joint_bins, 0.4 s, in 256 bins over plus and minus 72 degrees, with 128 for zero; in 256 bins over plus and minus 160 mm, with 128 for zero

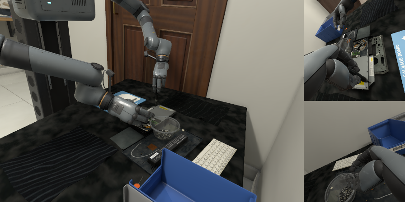R joints 37 44 -73 97 152 32 -17, 552 -1 627, 30 81 -50, 94 -35 1, 8, tips 17 29 123, 25 63 125, 6 44 75, -13 40 66. L joints 1 72 -39 119 68 -34 -26, 419 251 612, 2 2 -100, -52 86 1, 8, tips 16 -34 123, 24 -58 124, 6 -59 124, -14 -43 56. Torso joints 527. Base. Camera 883 -468 960, -50 74 -44, 81 59 7

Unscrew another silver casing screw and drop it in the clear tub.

128 128 128 128 128 128 128 22 128 128 128 128 128 128 128 128 128 128 128 128 97 85 150 132 42 105 206 0 128 128 128 128 128 128 128 128 128 128 128 128 127 128 128 128
